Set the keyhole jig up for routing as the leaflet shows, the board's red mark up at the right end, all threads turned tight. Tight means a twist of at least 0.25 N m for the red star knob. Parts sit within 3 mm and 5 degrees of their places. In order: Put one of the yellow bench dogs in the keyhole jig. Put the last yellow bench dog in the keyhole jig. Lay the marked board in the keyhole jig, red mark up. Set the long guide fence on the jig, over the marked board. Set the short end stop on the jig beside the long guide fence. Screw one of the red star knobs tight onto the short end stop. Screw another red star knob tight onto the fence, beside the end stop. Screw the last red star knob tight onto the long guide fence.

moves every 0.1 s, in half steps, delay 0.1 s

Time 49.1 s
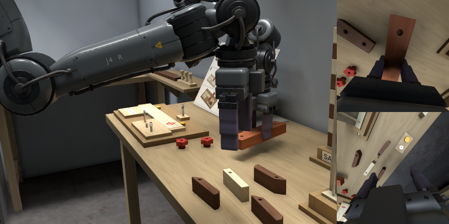C515 R525560412500600500458500409094e437528409 L558594513501600500559500419045e517494568

L405474597501512502500
L405478597498512501500
L404480599498514501500
L406480598500514500500
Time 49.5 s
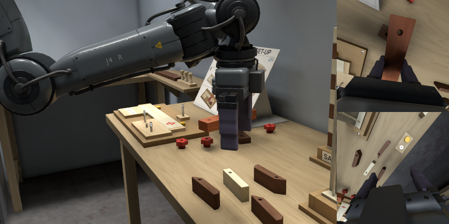C515 R525560412500600500458500409094e437528409 L538588534501600500552500415045e507477588

L406482598500514500500
L404482597498514501500
L404480599500512500500
L408480598500512500500
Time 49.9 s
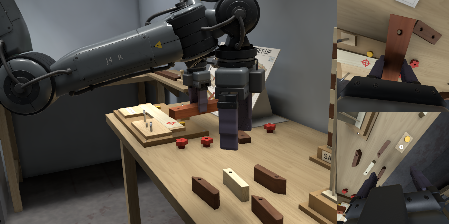C515 R525560412500600500458500409094e437528409 L517584556500600500542500409045e501453598

L409484595500510500500
L414490589500508500500
L431502572500506500500
L451512552
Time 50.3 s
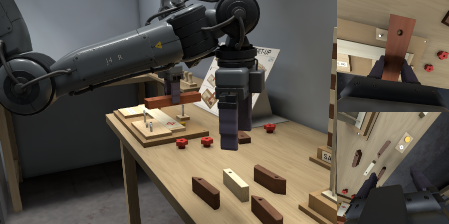C515 R525560412500600500458500409094e437528409 L496580577500600500535500406045e501437598

L474516527
L491516510
L500510500
L502504499
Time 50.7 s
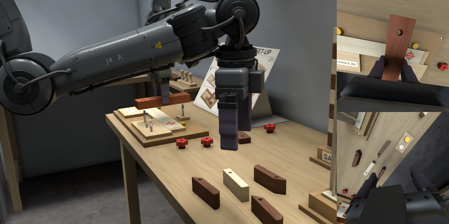C515 R525560412500600500458500409094e437528409 L490583584500600500534500406045e501440598

hold
hold
hold
L500502500
L500506500500502500500
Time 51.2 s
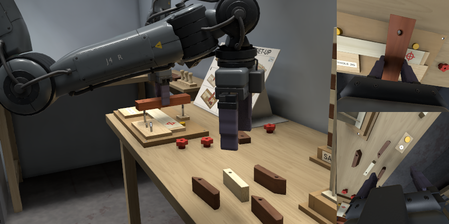C515 R525560412500600500458500409094e437528409 L490584584500600500534500406045e500440598

L502508499
L500508500
L500510500
L500510500
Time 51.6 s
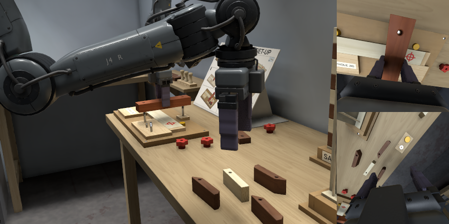C515 R525560412500600500458500409094e437528409 L490586584500600500533500406045e500442599

L500510500
L500508500
L500510500
L501510502
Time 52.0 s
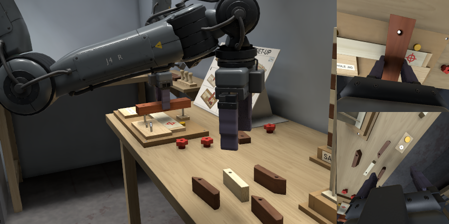C515 R525560412500600500458500409094e437528409 L490588584500600500533500406045e500444599

L500510500
L500508500
L500510500
L500510500
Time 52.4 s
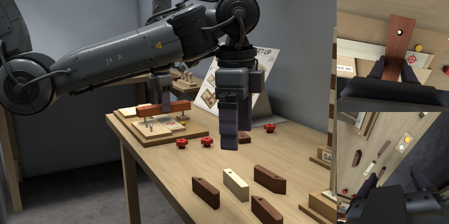C515 R525560412500600500458500409094e437528409 L490591584500600500533500406045e499447599

L500510500
L500508500
L500508500
L500510500
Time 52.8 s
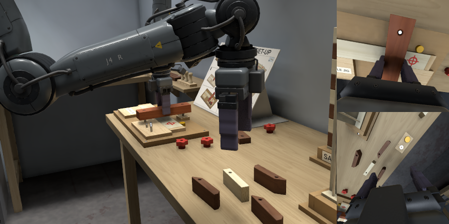C515 R525560412500600500458500409094e437528409 L490593584500600500533500406045e499449599

L500510500
L500510500
L500510500
L500510500
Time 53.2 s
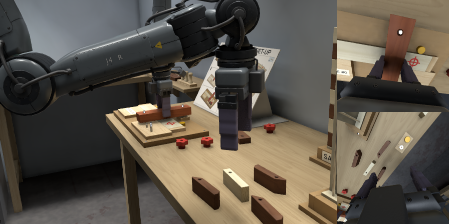C515 R525560412500600500458500409094e437528409 L490595584500600500533500406045e498452599

L500506500
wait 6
L500500500500500500513
hold
hold
hold
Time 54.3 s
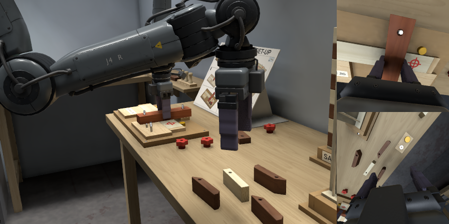C515 R525560412500600500458500409094e437528409 L490597584500600500533500406045e498453599

hold
hold
hold
hold
L500484500
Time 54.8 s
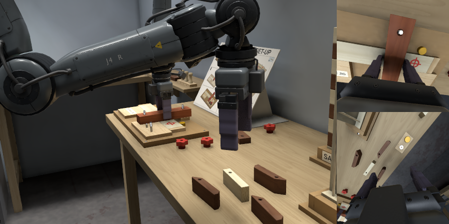C515 R525560412500600500458500409094e437528409 L490597584500600500533500406058e498453599

L502466499
L512458493500496500500
L528460479500488500500
L557472458500470500500
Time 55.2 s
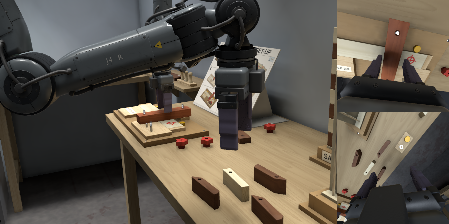C515 R525560412500600500458500409094e437528409 L492590583500600500536500407058e499447599

L584486439500452500500
L597498428498438501500
L601504427498428501500
L603508426500422500500
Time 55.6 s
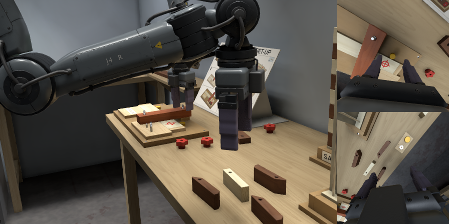C515 R525560412500600500458500409094e437528409 L510587569500600499569499427058e501446599

L602508424501422502500
L600510425501422502500
L599510427500424500500
L594514431502432499500
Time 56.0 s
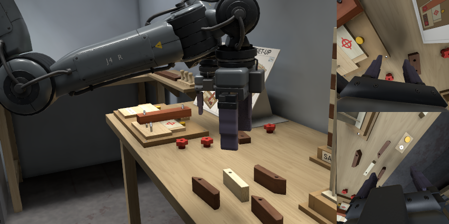C515 R525560412500600500458500409094e437528409 L532589553500600499598500478058e503462596

L585518437502442499500
L565524451500462500500
L542526470500480500500
L520522486
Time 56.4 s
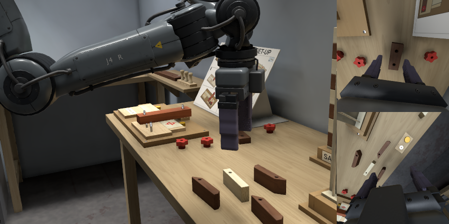C515 R525560412500600500458500409094e437528409 L549593540500600500599500515058e508480587

L507516495
L501510502
hold
hold
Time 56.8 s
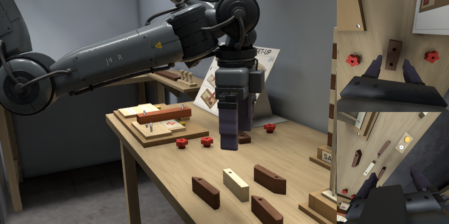C515 R525560412500600500458500409094e437528409 L551596539500600500599500516058e509484583

hold
hold
L498522501
L498542501
L497544499
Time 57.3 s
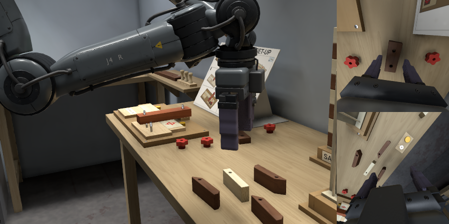C515 R525560412500600500458500409094e437528409 L551600540500600500599500516058e508485583

L500532500500500500460
L500518500500500500460
L500508500500500500460
hold
